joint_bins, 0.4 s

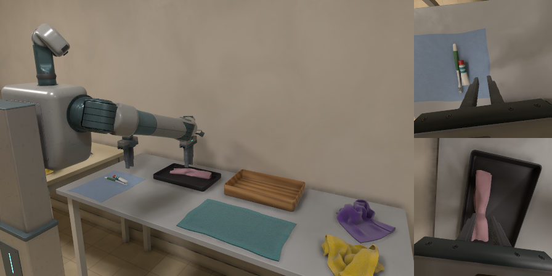R joints 72 14 -77 48 -109 84 -60, 779 -159 878, 1 0 -100, -100 -4 -1, 39. L joints 84 30 -108 97 -99 70 -17, 596 140 874, 0 0 -100, 100 4 0, 25. Torso joints 796. Base. Camera -642 -1046 1532, 85 45 -28, 47 -88 1

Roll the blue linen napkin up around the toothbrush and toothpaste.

123 131 125 166 124 134 167 70 128 145 127 131 128 125 111 50 128 128 128 128
